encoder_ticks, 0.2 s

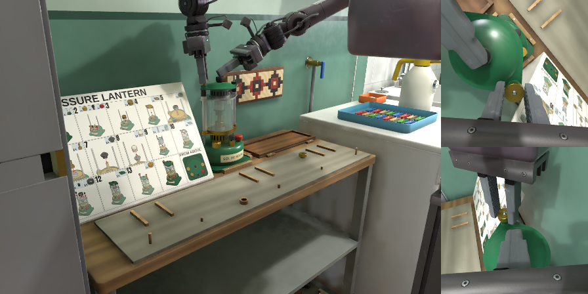R joints 93 37 -119 91 -3 18 -98, 585 26 291, 25 84 -48, 96 -29 0, 0. L joints 118 5 -145 72 -41 47 -154, 588 92 277, -8 -9 -99, -68 73 -1, 25. Torso joints 834. Base. Camera -243 740 433, 72 -61 -33, -65 -76 0
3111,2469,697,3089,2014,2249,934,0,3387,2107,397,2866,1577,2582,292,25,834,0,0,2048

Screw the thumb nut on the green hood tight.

3110,2466,693,3086,2008,2249,935,0,3388,2100,389,2864,1585,2589,270,40,834,0,0,2048
